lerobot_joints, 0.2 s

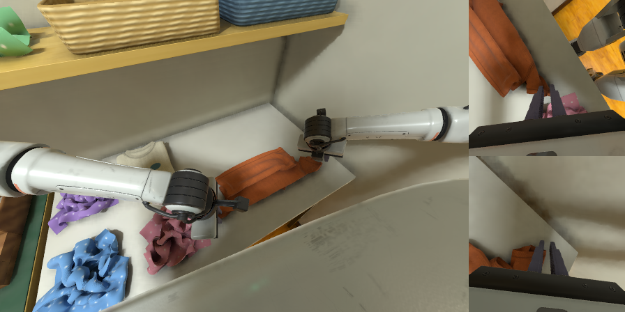R joints 80 72 -107 120 -132 94 101, 372 -478 825, 9 -58 -81, -74 -58 34, 15. L joints 89 11 -110 121 -110 69 8, 297 -27 819, 11 -14 -99, -95 28 -14, 16. Torso joints 349. Base. Head -20 52. Camera 141 -26 1310, 58 -21 -79, -34 -94 0
{"right_j1.pos": 80.0, "right_j2.pos": 72.4, "right_j3.pos": -106.8, "right_j4.pos": 119.6, "right_j5.pos": -132.3, "right_j6.pos": 94.4, "right_j7.pos": 101.2, "right_grip.pos": 12, "left_j1.pos": 89.3, "left_j2.pos": 10.9, "left_j3.pos": -109.6, "left_j4.pos": 121.0, "left_j5.pos": -110.2, "left_j6.pos": 68.8, "left_j7.pos": 8.1, "left_grip.pos": 12, "t1.pos": 348.7, "forward.pos": 0.0, "left.pos": 0.0, "turn_left.pos": 0.0, "pan.pos": -19.9, "tilt.pos": 52.1}

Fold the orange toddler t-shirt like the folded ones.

{"right_j1.pos": 80.0, "right_j2.pos": 72.5, "right_j3.pos": -106.8, "right_j4.pos": 119.6, "right_j5.pos": -132.3, "right_j6.pos": 94.4, "right_j7.pos": 101.2, "right_grip.pos": 24, "left_j1.pos": 89.3, "left_j2.pos": 10.9, "left_j3.pos": -109.6, "left_j4.pos": 121.0, "left_j5.pos": -110.2, "left_j6.pos": 68.8, "left_j7.pos": 8.1, "left_grip.pos": 23, "t1.pos": 348.7, "forward.pos": 0.0, "left.pos": 0.0, "turn_left.pos": 0.0, "pan.pos": -19.9, "tilt.pos": 52.0}
